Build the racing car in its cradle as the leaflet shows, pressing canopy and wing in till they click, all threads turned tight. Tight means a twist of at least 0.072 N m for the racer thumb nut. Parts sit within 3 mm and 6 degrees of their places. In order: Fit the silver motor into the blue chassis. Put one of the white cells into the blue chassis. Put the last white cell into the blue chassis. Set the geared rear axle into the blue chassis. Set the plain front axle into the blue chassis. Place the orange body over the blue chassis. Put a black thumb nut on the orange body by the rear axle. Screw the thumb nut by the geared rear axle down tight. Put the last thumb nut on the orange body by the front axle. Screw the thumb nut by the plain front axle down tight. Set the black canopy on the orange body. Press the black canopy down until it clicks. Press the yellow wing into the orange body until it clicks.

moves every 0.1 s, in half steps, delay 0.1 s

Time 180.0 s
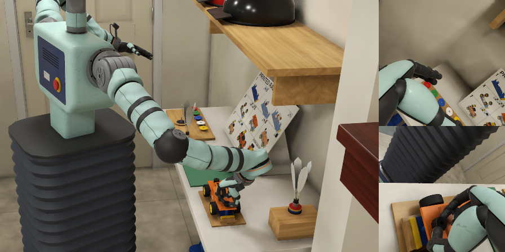C525 R538724590504600494436507577006t514525590i515552591m506537554e492652549 L460661774580526445454467417081t513510603i518411604m503411605e364591769

R498496496502614499500
R498498496499612498500
R498498496499608498500
R498498496499604498500e466462474
R497498499501600497500e453504485
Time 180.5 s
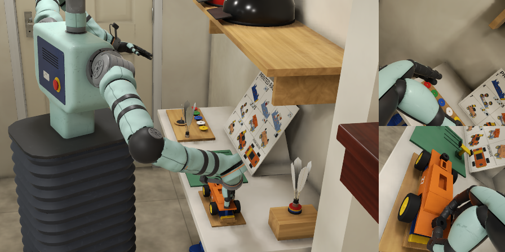C525 R538724589496600492536508593007t514526590i515552591m506538553e477646538 L459661774580526445454467417081t513510603i518411604m503411605e364590769

R496496500501598497500e427564499
R497496499501600497500
R498496496498606496500
R499496498498596496500
R499496498498574496500
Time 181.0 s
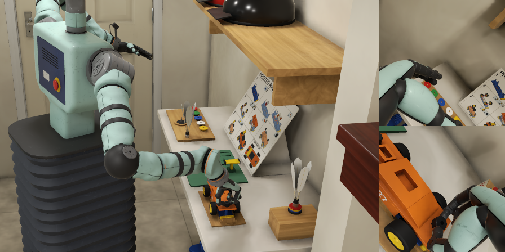C525 R537724589492600499597508524007t514526590i515552591m506538553e461662540 L459661774580526446454467417081t513510603i518411604m503411605e364590769

R497496499497546499500
R500496500497520499500
hold
Rt502504499i501496499
R497496499t501502499i500497499
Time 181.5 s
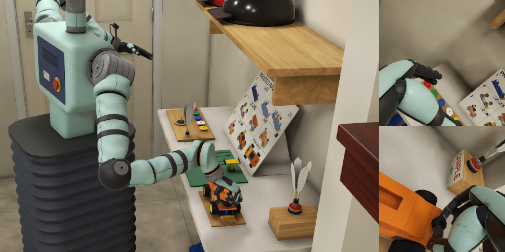C525 R538724589493600501599507486007t514526590i515552591m506538553e457673548 L459661774580526445454467417081t513510603i518411604m503411605e364590769

R497496499500496500500t500501500i500499500
R499494498500492500500t499500500i500500499
R500494500500482500500t500499500i500501500
R500494500500466500500t500499499i500501499
R500494500501440502500t500498500i500502499
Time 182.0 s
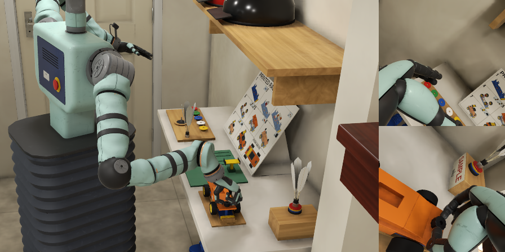C525 R537724589493600500600507494008t514525591i515553592m506538553e457671546 L459661774580526445454467417081t513510603i518411604m503411605e364590769

R500496500501414502500t499498500e543408451
R501496502501400502500
R501496502503400501500i500502501m500500501
R502496499502406499500t501500500m500499504
R503496496500408500500t501500500m500500505
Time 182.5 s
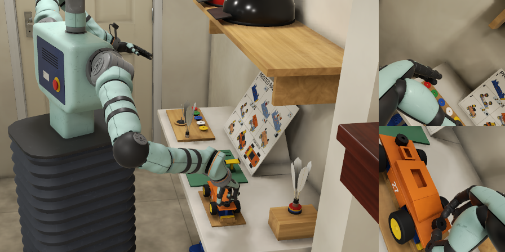C525 R537723589494600495575508566012t513522590i515555591m506538553e471646536 L459661774580526446454467417081t513510603i518411604m503411605e364590769

R502496499501404502500m500500505
R498494505503398501500m500500505
R496494506503390501500
R497496504501388502500m500499503
R497498504501388502500
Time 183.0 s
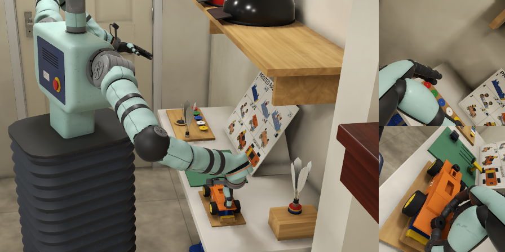C525 R538723589502600492491508599012t514522590i515557592m506537561e483647541 L459661774580526446454467417081t513510603i518411604m503411605e364590769

R496496502499386503500
R496496502499386503500
R498496501498388501500
R497496499498388501500
R495496498498386501500
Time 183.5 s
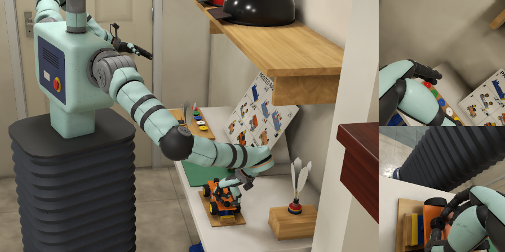C525 R538723590507600498409507540012t514522590i515557592m506536562e498652553 L460661774580526446455466417081t513510603i518411604m503411605e364590769

R495496498497386499500
R497498499497388499500
R497500499498392501500
R497500499498412501500
R497500499500438500500e488518499
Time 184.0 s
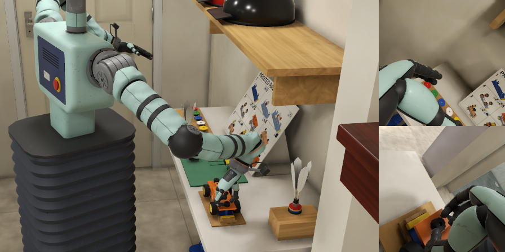C525 R537723589505600504420507440012t514522590i515557592m506536562e503654558 L460661774580526445454467417081t513510603i518411604m503411605e364590769

R499498498499466498500
R499498498499488498500
hold
hold
Rt500502500i500498500
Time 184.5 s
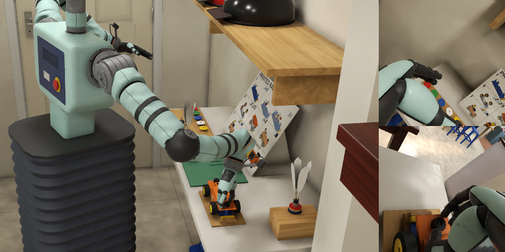C525 R537724589504600506442507419012t514522590i515557592m506536562e501656558 L459661774580526445454467417081t513510603i518411604m503411605e364591769

Rt500505500i500495500
Ri500495500
Rt500499500i500495500
Rt500500499i500498499
R500498500500504500500t501503498i501496497m500500498
